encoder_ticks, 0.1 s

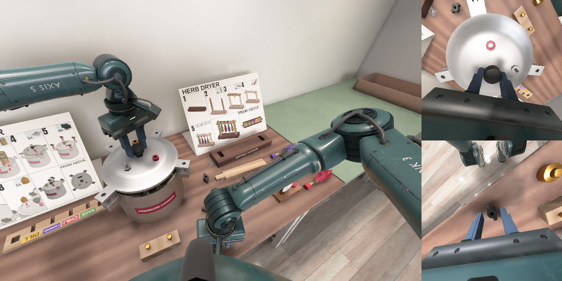R joints 84 17 -118 119 68 -67 -75, 286 -36 34, 0 0 -100, -4 100 0, 37. L joints 102 40 -100 96 -80 90 110, 476 187 235, -6 3 -100, -82 57 6, 35. Torso joints 483. Base. Camera 117 -3 569, 75 -4 -66, -6 -100 0
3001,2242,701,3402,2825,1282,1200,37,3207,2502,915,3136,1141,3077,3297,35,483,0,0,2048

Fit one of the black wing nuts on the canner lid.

2984,2238,688,3391,2799,1293,1204,0,3207,2502,926,3140,1141,3084,3303,0,485,0,0,2048
